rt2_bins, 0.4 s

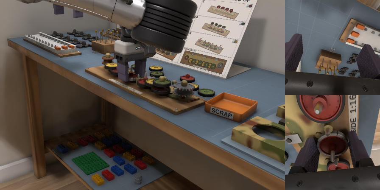R 396 -325 37, 0 0 -100, -98 20 0, 52. L 448 18 180, 0 0 -100, 0 100 0, 94. Base. Camera -296 -889 323, 74 56 -37, 61 -79 4

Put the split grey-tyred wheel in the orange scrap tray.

0 128 128 132 128 128 128 144 128 128 128 128 128 128 0 128 128 128
